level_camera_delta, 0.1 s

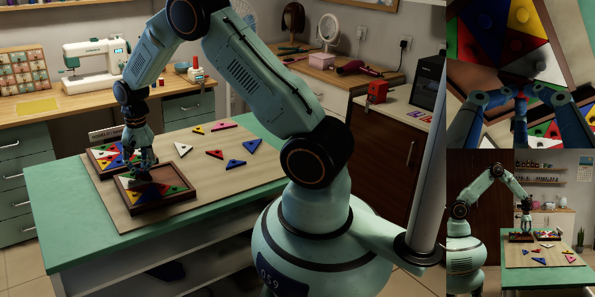R -252 605 997, 0 100 1, -85 0 53, 9, tips 0 -12 147, 11 7 146, -12 7 146. Base. Camera 672, -1 48 88, 100 1 0

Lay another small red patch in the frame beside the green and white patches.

R499510499500500500491t500505498i493495496m507496497 B500500500
